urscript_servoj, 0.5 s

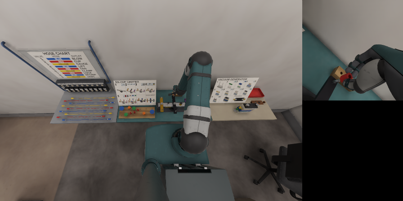R joints 9 63 111 -31 -10, 562 -72 153, -1 -11 -99, 100 -2 0, 12, tips 15 33 124, 24 60 126, 6 60 125. Torso joints 964. Head 0 62. Camera 4 173 1037, 47 0 -88, 0 -100 0
servoj([0.1597, 1.0936, 1.9383, -0.5392, -0.1812])
rq_move(223)
set_thumb([0.015, 0.033, 0.124])
set_index([0.024, 0.060, 0.126])
set_middle([0.006, 0.060, 0.125])
set_torso([0.964])
set_head([0.0006, 1.0828])

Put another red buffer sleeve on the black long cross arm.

servoj([0.1609, 1.1353, 1.9099, -0.5531, -0.1836])
rq_move(232)
set_thumb([0.015, 0.035, 0.124])
set_index([0.023, 0.058, 0.125])
set_middle([0.006, 0.059, 0.125])
